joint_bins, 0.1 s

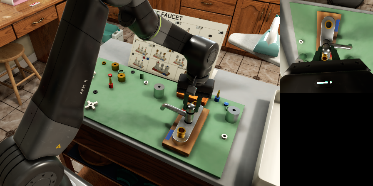R joints 13 43 82 0 55 151, 554 -184 127, -1 0 -100, -27 96 0, 29. Torso joints 491. Base. Camera -39 -360 715, 63 41 -66, 55 -84 0

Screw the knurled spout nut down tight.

128 128 128 128 128 128 1 128 128 128 128
